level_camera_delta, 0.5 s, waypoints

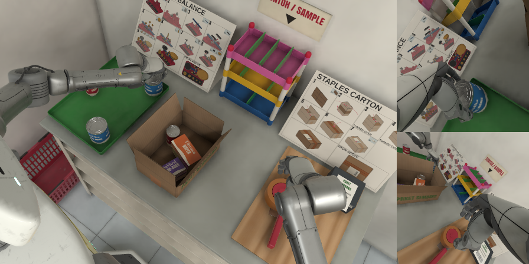R 303 902 370, 0 100 0, 2 0 100, 59, tips 12 13 134, 25 88 136, 7 89 136, -12 89 131. L -112 1133 905, -13 98 16, -86 -3 -51, 47, tips 11 -7 134, 17 -93 136, 7 -47 79, -11 -44 70. Base. Camera 2024, 6 86 51, 100 -6 0

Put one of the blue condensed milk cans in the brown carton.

R500500500500500500501t500500500i500500500r500500500 L501435498500500500484t502469496i502528496m500500494r500500494 B500500500
